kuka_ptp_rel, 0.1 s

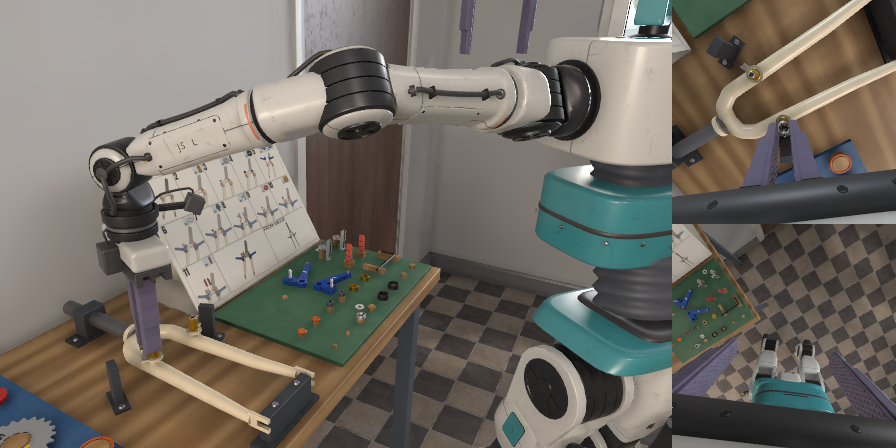R joints 150 -8 -115 61 -24 98 -120, 365 73 470, 0 0 -100, 0 -100 0, 128. L joints 65 108 -97 56 115 -70 -129, 117 792 87, 0 0 -100, -95 -32 0, 16. Torso joints 385. Base. Camera -550 754 513, 87 -32 -37, -34 -94 1

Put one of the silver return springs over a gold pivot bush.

L: PTP_REL {A1 0.13, A2 -0.20, A3 -0.53, A4 -0.16, A5 0.26, A6 0.33, A7 -0.12}
L: GRIP(0.0)
